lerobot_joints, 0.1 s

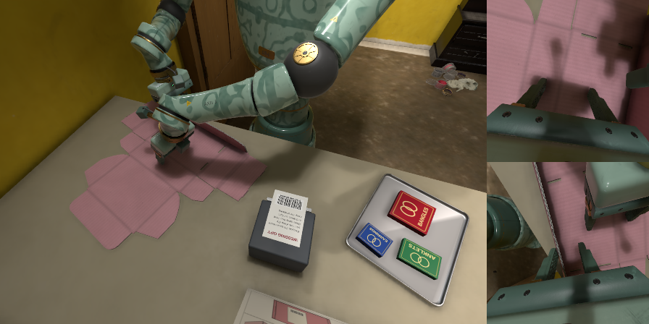R joints 34 26 -47 104 86 -117 -5, 406 -107 68, -1 21 -98, 100 9 1, 40. L joints 66 4 -93 57 97 -58 -19, 501 -61 18, 4 -40 -91, -100 -10 0, 79. Torso joints 370. Base. Camera 664 401 546, -42 -42 -81, -68 73 -3
{"right_j1.pos": 34.1, "right_j2.pos": 25.7, "right_j3.pos": -46.8, "right_j4.pos": 104.0, "right_j5.pos": 86.2, "right_j6.pos": -116.6, "right_j7.pos": -4.8, "right_grip.pos": 36, "left_j1.pos": 66.4, "left_j2.pos": 3.9, "left_j3.pos": -93.4, "left_j4.pos": 56.7, "left_j5.pos": 96.9, "left_j6.pos": -57.7, "left_j7.pos": -18.6, "left_grip.pos": 72, "t1.pos": 369.7, "forward.pos": 0.0, "left.pos": 0.0, "turn_left.pos": 0.0}

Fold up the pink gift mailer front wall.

{"right_j1.pos": 35.6, "right_j2.pos": 23.7, "right_j3.pos": -46.3, "right_j4.pos": 98.6, "right_j5.pos": 85.2, "right_j6.pos": -115.0, "right_j7.pos": -8.9, "right_grip.pos": 36, "left_j1.pos": 65.6, "left_j2.pos": 3.2, "left_j3.pos": -93.6, "left_j4.pos": 55.4, "left_j5.pos": 96.6, "left_j6.pos": -57.1, "left_j7.pos": -19.4, "left_grip.pos": 73, "t1.pos": 369.2, "forward.pos": -0.2, "left.pos": -0.1, "turn_left.pos": 0.0}
